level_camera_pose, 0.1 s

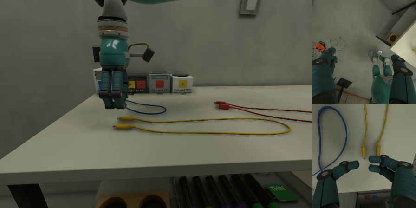R -86 113 304, 0 100 0, -2 0 -100, 19, tips 0 -18 130, 12 18 131, -12 17 131. L -502 -182 84, 0 100 0, 83 0 56, 126, tips 0 75 145, 12 -74 147, -12 -74 147. Base. Head -34 20. Camera 154, 0 34 94, 100 0 0
R478528326500600500498500400019t500500500i500500500m500500500 L374454271500600500583500556126t500500500i500500500m500500500 B500500500 E500500

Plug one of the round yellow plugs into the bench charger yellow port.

R479529326500600498498498400019
